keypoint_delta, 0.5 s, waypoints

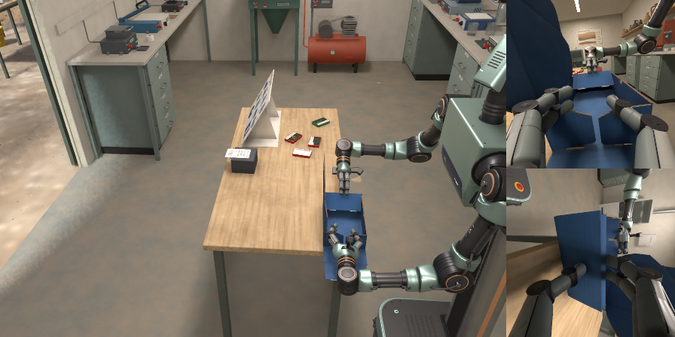R 335 1093 1392, -13 40 -91, -5 -92 -40, 25, tips 0 -15 144, 12 27 147, -12 27 147. L 296 1072 1155, 13 -1 99, 98 17 -13, 48, tips 0 32 145, 12 -34 147, -12 -33 146. Base. Camera 1955, -2 56 83, 100 4 0

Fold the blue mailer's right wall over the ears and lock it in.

R500512499500489496501515506t500509496i500486496m500486496 L500508499504502499495502500t500503500i500500500m500498501 B500500500
